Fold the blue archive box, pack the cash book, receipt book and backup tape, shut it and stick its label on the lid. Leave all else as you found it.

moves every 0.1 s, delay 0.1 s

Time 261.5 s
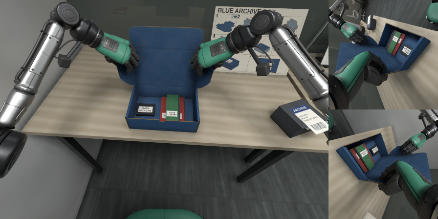C552 R535587360502588548401508489008t513532624i521554624m504556624r488564621l476565609e597571276 L466589365503588547403491523011t513468623i521444624m504440625r488433622l476435609e414574280 E500545

R492498497501519510500t502499500r500501501 L509497495500481490500t502500500
R491498497501519511500i500502500 L509497496500480490500t502499500
R491497498501520511500t502501500m500501500 L510497497500480489500i500499501
R490498498501520511500r500499500 L510498497499480489500t502498500
R489498499501520510500 L510498498499481489500l497500500
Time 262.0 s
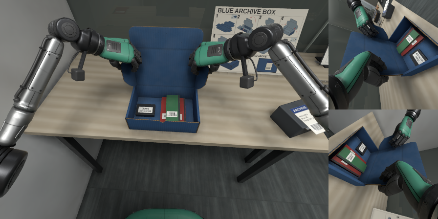C552 R531586359502588548403491521015t513526624i521557625m504556625r488565622l476564609e598576270 L470588363503588547401509491018t513473624i521442625m504439625r488433622l476436609e413581273 E500545

R489498500501519510500t502503499 L510497499500481490500
R489498501501519510500 L511497500500481490500
R490498502501519510500l498500500 L511498501500482490500
R490498503501519510500t503503500 L511498502499482490500
R490498504501518510500 L510498502499482490500
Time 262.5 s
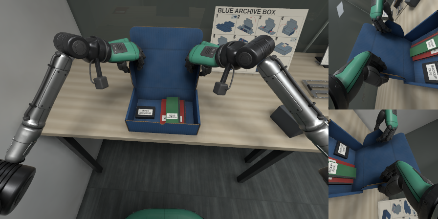C552 R526585360502588548418474551017t512525624i521558625m504557625r488565622l474563609e595583267 L475588363503588547412525459019t513474625i521441625m504439625r488433622l474436609e416588268 E500545

R491499503500515508500 L509498502500485492500
R494500501500509504500 L505499501500492495500
R497501500500503501500 L503500500500497499500
R499501500 L501500500
hold
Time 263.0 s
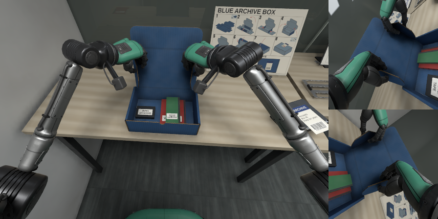C552 R523584361502587548434465566017t513525625i521558625m504557625r488564622l472564609e589587266 L478587364504588547426534442019t512474625i521441625m504439625r488434621l473435609e421592265 E500545

hold
hold
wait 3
R502500499497490496500t502502500i500502501m500501501l500501500 L498500499498510505500t502497500i500499500m500498501l500499500
R505499498494480491500t502499500i500508501m500508501r500505500l500506500 L496500499496519509500t502501500i500493501m500493501r500495500l500495500
R507498498493475488500t502494500i500514501m500513501r500510500l500510500 L494498499495525512500t502507499i500486500m500488500r500491500l500489500
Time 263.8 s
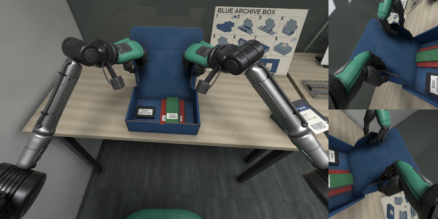C552 R524585361502589546427470561018t514525625i521559625m504558625r488564622l473564609e590586267 L477587364503589546420529448019t513474625i521441626m504438625r488434622l473434609e420591267 E500545

R507498498493474489500t501493500i500515500m500512500r500510500l500511500 L494498499495525512500t502508500i500485500m500487500r500491500l500492500
R507498497495475490500t501495499m500511499r500507500l499510500 L493498498496524512500t502506500l500493500
R508497497496476490500t502497499l500508500 L492498498497523511500t502503500m500496500l499493500
R510496498498478490500l500506500 L491498499499522510500l499495500
R511495499500479491500 L489496500501521509500l500498500
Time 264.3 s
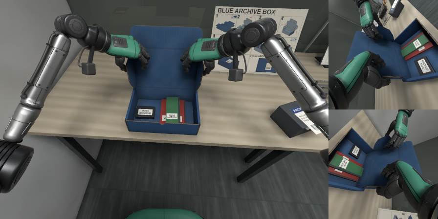C552 R527584359502592539404491525044t515516624i521575626m504575625r488576622l473579609e595576274 L474586363503592538401509485045t515484625i521424626m504424625r488424622l473422609e415580276 E500545

R511491497502482492500l500499500 L489493500503518508500l500501500
R509485496504486494500t500501500 L490487498504515506500
R506473493507494498500l500498500 L492476494505507503500t500499500
R503465490508503503500 L493467492505500499500
R500467490506512511500 L493467491500492493500
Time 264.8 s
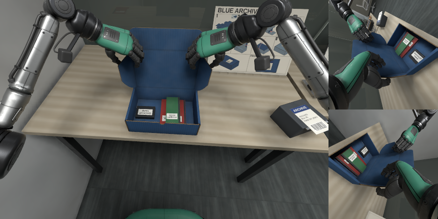C552 R532576357501589546400500503043t516517624i521575626m504575625r488576622l473579609e597570276 L469579362503590543400499509044t516483624i521424626m504424625r488424622l473422609e413574280 E500545

R496477491502518518500 L491474492492487488500
R494488493499521524500 L489485493484484484500t499499500
R493493494498522527500 L487491495479482482500
R493495495498523529500 L486495495476482481500
R492495495499524529500 L485496495475482481500
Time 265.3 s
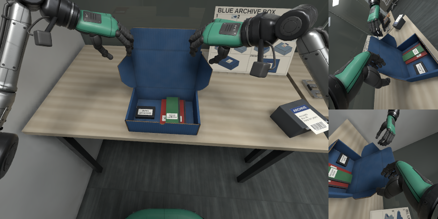C552 R529567353485586550413465534043t516517624i521575626m504575625r488576622l473579609e601576268 L465570358516595526404522482043t515482624i521424626m504424625r488424622l473422609e411574279 E500545

R491495497499524529500e483533474 L485496494476481481500
R490495500498523528500e471536477 L485497494476481481500
R489495502498523528500 L485497495476481481500
R488496503498524528500 L486499496476482480500
R487496503498524529500 L489504499476482480500
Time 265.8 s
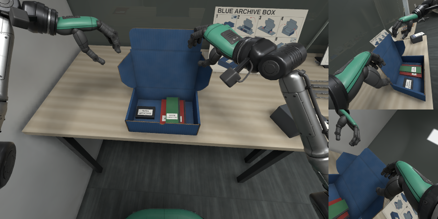C552 R524564353466575557460434563043t516517624i521575626m504575625r488576622l473579609e591592255 L458568354545589496427534441043t515482624i521424626m504424625r488424622l473422609e410577275 E500545

R488496503498522527500e437528480 L492509502476482481500e506516488
R492497502499514517500e459516487 L494513505476481481500
R496499500e483505495 L496515506476481481500
R499500500500501501500e497501499 L497516507476481481500
L498516506477482481500
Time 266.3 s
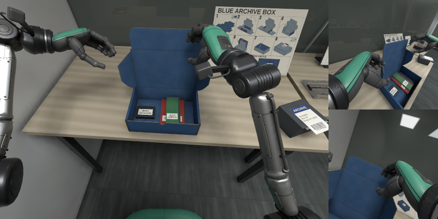C552 R520562354459564565498429570043t516517624i521575626m504575625r488576622l473579609e569603248 L456572355576563483462522410043t515482624i521424626m504424625r488424622l473422609e412585268 E500545

L498517505477482481500
R499500500500500499500 L497516505476481481500
R500500500 L497516505476481481500
L498515504478483482500
L499510502486489488500
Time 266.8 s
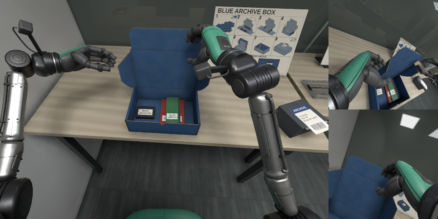C552 R520562355460565565498429570043t516517624i521575626m504575625r488576622l473579609e569603248 L455580358595529492496488401043t515482624i521424626m504424625r488424622l473422609e416593260 E500545

hold
L500500500499499499500
hold
hold
Lt505498500i500496500m500499500
Lt530483498i501478498m500487502r499495501l500499500
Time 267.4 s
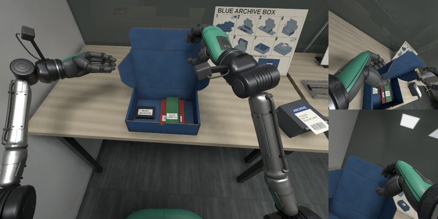C552 R520562355460565565498429570043t516517624i521575626m504575625r488576622l473579609e569603248 L455581359598521497501480402043t515482624i521424626m504424625r488424622l473422609e418595257 E500545

Lt549462485i503458490m500461500r499484501l497492499
Lt547443468i505446477m500442489r497452491l493479494
Lt518436456i504459477m500442476r496447483l490465483
Lt488447462i502479485m500463478r497460481l492470482
Lt488473479i501491492m500485488r498482488l495479483
